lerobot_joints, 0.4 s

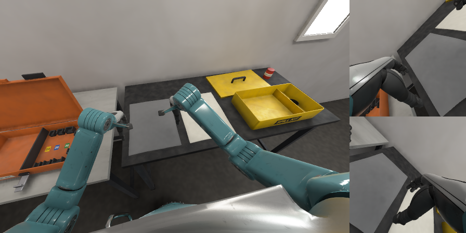R joints 34 10 -35 106 4 -95 36, 501 -96 172, 0 -1 -100, 100 1 0, 81, tips 15 -1 125, 21 95 126, 4 96 125. L joints 24 13 -25 110 4 -90 27, 488 155 140, -1 1 -100, -100 0 1, 83, tips 15 2 125, 21 -95 126, 4 -98 126. Torso joints 402. Base. Head -11 50. Camera 114 -15 633, 62 -13 -77, -20 -98 0
{"right_j1.pos": 34.0, "right_j2.pos": 9.9, "right_j3.pos": -35.4, "right_j4.pos": 106.2, "right_j5.pos": 4.1, "right_j6.pos": -95.4, "right_j7.pos": 36.1, "right_grip.pos": 85, "right_thumb_x.pos": 15.3, "right_thumb_y.pos": -0.8, "right_thumb_z.pos": 124.6, "right_index_x.pos": 21.1, "right_index_y.pos": 95.1, "right_index_z.pos": 125.8, "right_middle_x.pos": 4.1, "right_middle_y.pos": 95.5, "right_middle_z.pos": 125.1, "left_j1.pos": 23.5, "left_j2.pos": 12.6, "left_j3.pos": -24.7, "left_j4.pos": 110.3, "left_j5.pos": 3.7, "left_j6.pos": -90.0, "left_j7.pos": 27.1, "left_grip.pos": 87, "left_thumb_x.pos": 15.4, "left_thumb_y.pos": 1.7, "left_thumb_z.pos": 125.4, "left_index_x.pos": 21.1, "left_index_y.pos": -95.1, "left_index_z.pos": 125.7, "left_middle_x.pos": 4.2, "left_middle_y.pos": -97.7, "left_middle_z.pos": 125.6, "t1.pos": 401.8, "forward.pos": 0.0, "left.pos": 0.0, "turn_left.pos": 0.0, "pan.pos": -11.4, "tilt.pos": 50.4}

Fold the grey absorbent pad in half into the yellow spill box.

{"right_j1.pos": 45.3, "right_j2.pos": 7.4, "right_j3.pos": -42.1, "right_j4.pos": 78.4, "right_j5.pos": 8.9, "right_j6.pos": -76.7, "right_j7.pos": 39.4, "right_grip.pos": 83, "right_thumb_x.pos": 15.2, "right_thumb_y.pos": -1.0, "right_thumb_z.pos": 124.1, "right_index_x.pos": 21.1, "right_index_y.pos": 94.0, "right_index_z.pos": 125.6, "right_middle_x.pos": 4.1, "right_middle_y.pos": 94.0, "right_middle_z.pos": 124.9, "left_j1.pos": 39.9, "left_j2.pos": 11.7, "left_j3.pos": -34.1, "left_j4.pos": 83.5, "left_j5.pos": 9.5, "left_j6.pos": -76.5, "left_j7.pos": 32.8, "left_grip.pos": 63, "left_thumb_x.pos": 15.3, "left_thumb_y.pos": -8.0, "left_thumb_z.pos": 125.4, "left_index_x.pos": 21.1, "left_index_y.pos": -86.2, "left_index_z.pos": 126.4, "left_middle_x.pos": 4.2, "left_middle_y.pos": -92.8, "left_middle_z.pos": 125.6, "t1.pos": 402.1, "forward.pos": 0.0, "left.pos": 0.0, "turn_left.pos": 0.0, "pan.pos": -11.4, "tilt.pos": 50.4}
